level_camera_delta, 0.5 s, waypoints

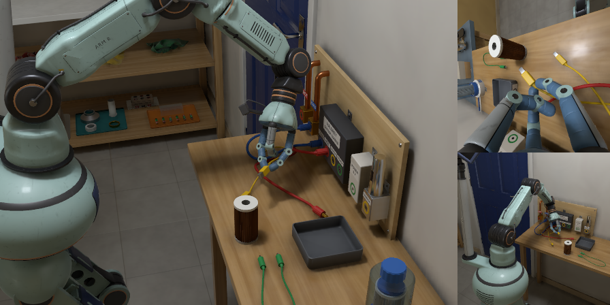R 74 813 1230, -24 78 -58, 31 63 71, 14, tips 0 26 111, 11 6 149, -7 4 148. Base. Camera 920, -2 53 85, 100 3 0

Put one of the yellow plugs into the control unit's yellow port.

R517496506521442480486t500500499i494499498m507498497
